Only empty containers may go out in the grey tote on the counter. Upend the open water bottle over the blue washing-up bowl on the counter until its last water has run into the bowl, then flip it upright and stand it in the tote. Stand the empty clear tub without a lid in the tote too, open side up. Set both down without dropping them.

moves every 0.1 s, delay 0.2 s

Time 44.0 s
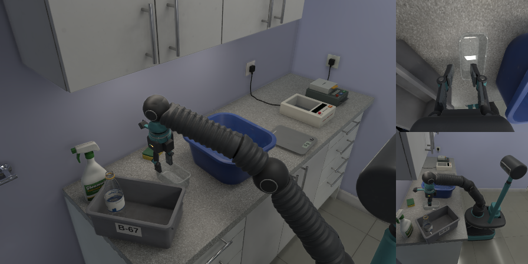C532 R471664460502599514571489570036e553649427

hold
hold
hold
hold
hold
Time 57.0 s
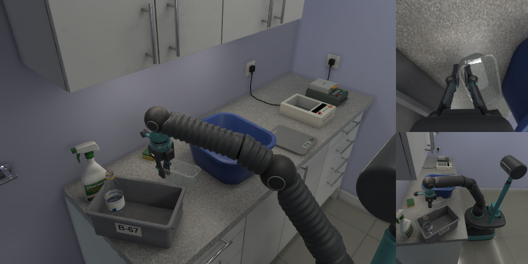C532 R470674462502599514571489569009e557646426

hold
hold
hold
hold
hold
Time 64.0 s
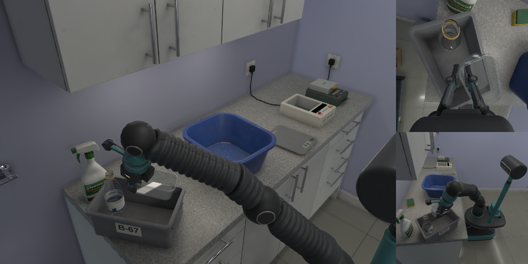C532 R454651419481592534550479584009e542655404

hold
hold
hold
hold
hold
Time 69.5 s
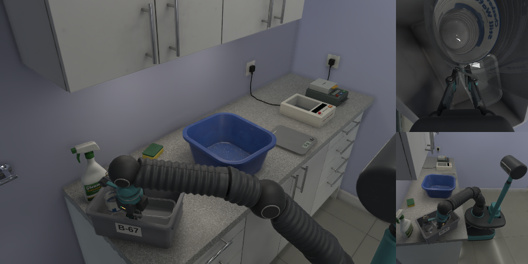C532 R452680417497597525545479587009e546652406

hold
hold
hold
hold
hold
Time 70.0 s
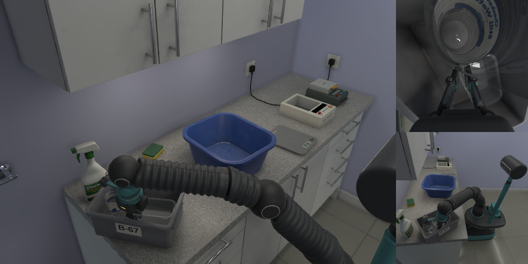C532 R452680417497597525545479587009e546652406

hold
hold
hold
hold
hold
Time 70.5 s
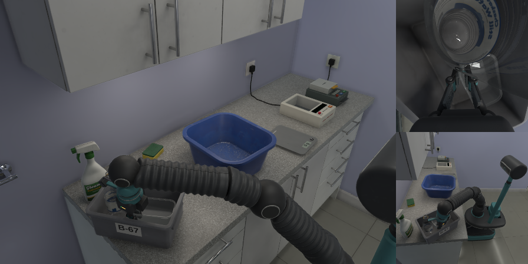C532 R452680417497597525545479587009e546652406

hold
hold
hold
hold
hold
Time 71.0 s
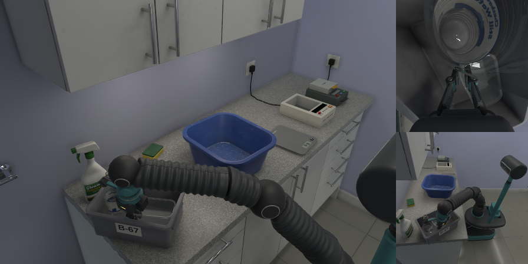C532 R452680417497597525545479587009e546652406

hold
hold
hold
hold
hold
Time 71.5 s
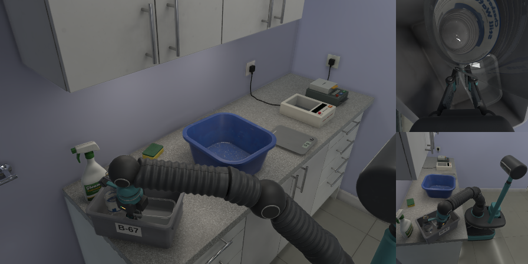C532 R452680417497597525545479587009e546652406

hold
hold
hold
hold
hold
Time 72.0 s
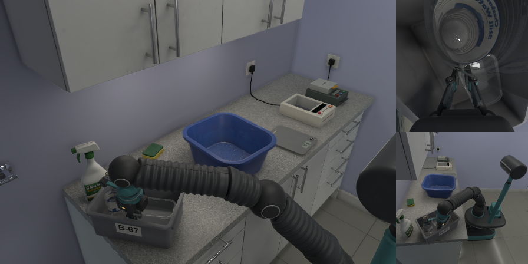C532 R452680417497597525545479587009e546652406

hold
hold
hold
hold
hold
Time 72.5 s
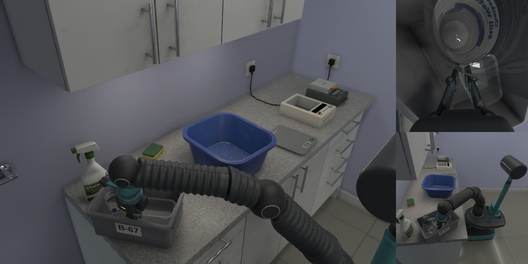C532 R452680417497597525545479587009e546652406

R500499500500500500500
hold
hold
hold
R500500500500500500514
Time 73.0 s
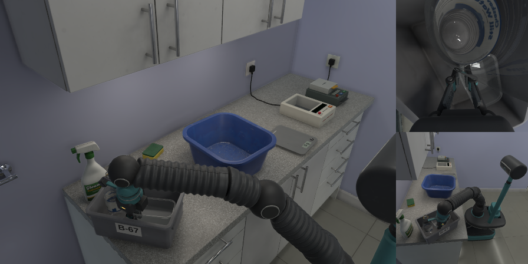C532 R452680417497597525545479587009e546652406

hold
hold
hold
hold
hold
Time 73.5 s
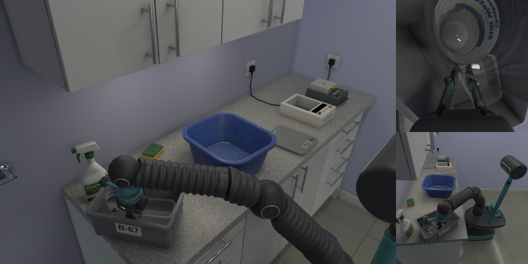C532 R452680417497597525545479587020e546652406

hold
R501497500
R501493499500500501500
R500486498
R501480497
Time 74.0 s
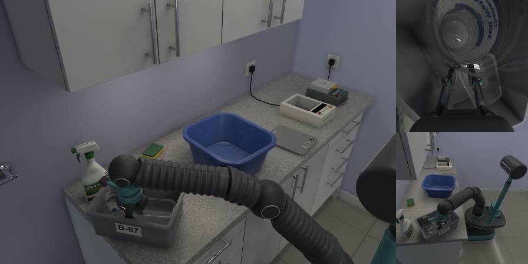C532 R452679417497597525545479587023e546652406

R504476498501499500500
R508471501502499501500
R513467502502498502500
R517464502502498502540
R521464501501498503540
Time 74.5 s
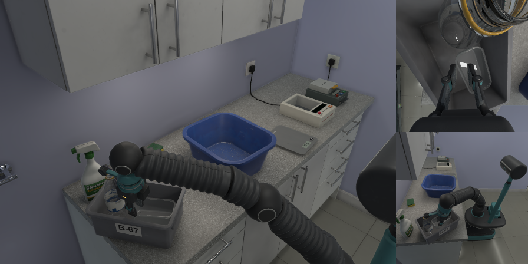C532 R455665416494596527544478587023e544654405

R521466501501498503540
R522468501501498504540
R518474500501498504540
R515481500500499503538
R508489499
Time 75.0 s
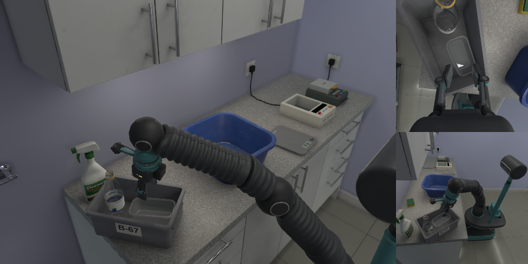C532 R466648417487595528542479588062e553647405

R504495500500500500500
hold
hold
hold
hold
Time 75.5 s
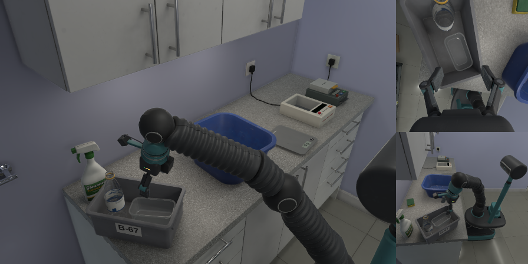C532 R468645417486595528542480588081e555645405

hold
hold
hold
hold
hold
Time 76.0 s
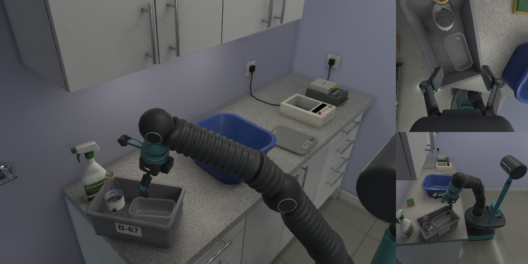C532 R468645417486595528542480588081e555646405

hold
hold
hold
hold
hold
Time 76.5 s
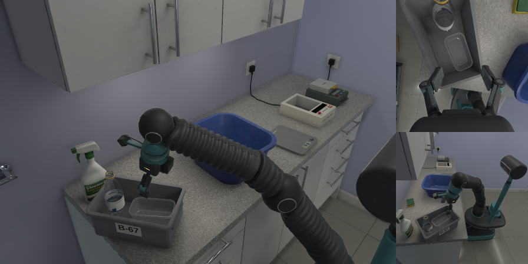C532 R468645417486595528542480588081e555646405

hold
hold
hold
hold
hold
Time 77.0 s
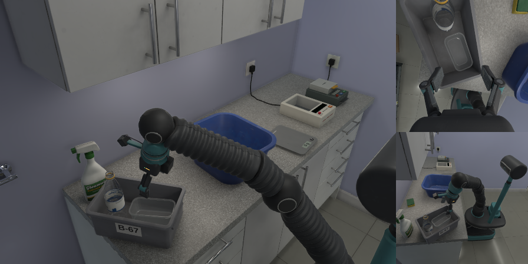C532 R468645417486595528542480588081e555646405

hold
hold
hold
hold
hold
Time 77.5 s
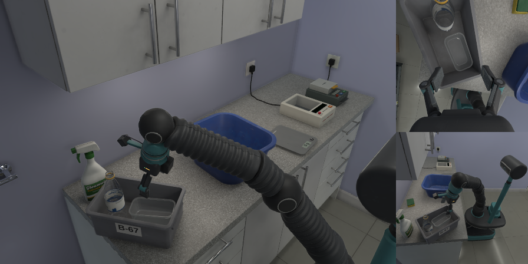C532 R468645417486595528542480588081e555646405

hold
hold
hold
hold
hold
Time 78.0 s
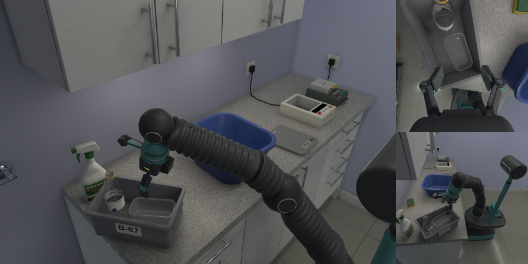C532 R468645417486595528542480588081e555646405

hold
hold
hold
hold
hold
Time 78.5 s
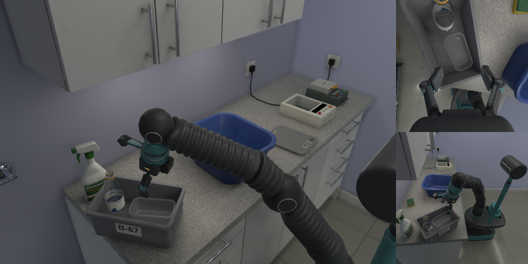C532 R468645417486595528542480588081e555646405

done
